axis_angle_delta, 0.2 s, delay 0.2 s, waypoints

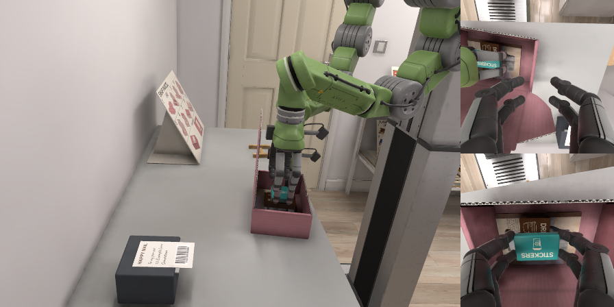R 360 171 54, 0 0 -100, 12 99 0, 68, tips 19 -43 146, 18 42 146, -18 42 146, -18 -42 146. L 399 317 170, 0 0 -100, 0 100 0, 41, tips 19 29 147, 18 -29 147, -18 -29 146, -18 29 147. Base. Camera 565 1025 543, -5 -92 -40, -100 3 6

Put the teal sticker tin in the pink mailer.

right position: 0.0 0.0 -0.9; rotation: 0.83 -0.54 0.18 0.3; gripper: 7.4; thumb: 0.0 -0.4 0.0; index: 0.0 0.3 0.0; middle: 0.0 0.3 0.0; ring: 0.0 -0.4 0.0
left position: 0.0 0.0 0.0; rotation: -0.77 -0.64 -0.04 0.6; gripper: 4.1; thumb: 0.0 0.0 0.0; index: 0.0 0.1 -0.1; middle: 0.0 0.1 -0.1; ring: 0.0 -0.1 -0.1
base: 0.0 0.0 0.0
